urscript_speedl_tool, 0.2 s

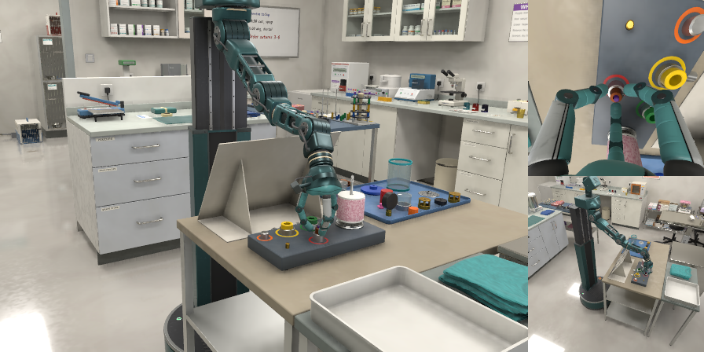R 145 431 1110, -1 100 0, -22 0 98, 28, tips 0 -22 153, 19 11 153, -19 11 153. Base. Camera 508, 0 26 97, 100 -1 0

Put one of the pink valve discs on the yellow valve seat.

speedl(in_tool([0.000, 0.000, -0.039, 0.00, 0.00, 0.00]), a=5)
rq_move(207)
set_thumb([0.000, 0.000, 0.000])
set_index([0.000, 0.000, 0.000])
set_middle([0.000, 0.000, 0.000])
set_base([0.000, 0.000, 0.00])
